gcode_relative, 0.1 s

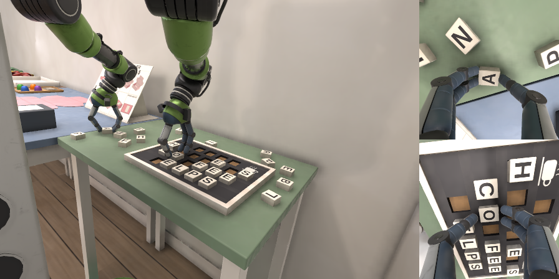R 293 36 41, 3 -1 -100, 99 13 3, 40, tips 0 -29 145, 12 28 146, -12 28 147. L 234 401 22, 1 -1 -100, -94 34 -1, 32, tips 0 24 145, 12 -25 147, -12 -24 147. Base. Camera -89 -453 296, 69 65 -32, 71 -70 9

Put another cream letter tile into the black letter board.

T1 G91 G1 X6.0 Y-4.7 Z3.3 A0.0 B0.0 C-3.1 S43.3
T1 M100 (thumb) 0.0 -1.4 0.5
T1 M100 (index) 0.0 1.1 -0.1
T2 G91 G1 X-0.1 Y0.0 Z5.2 A0.0 B0.0 C0.0 S16.5
T2 M100 (thumb) 0.0 1.0 0.3
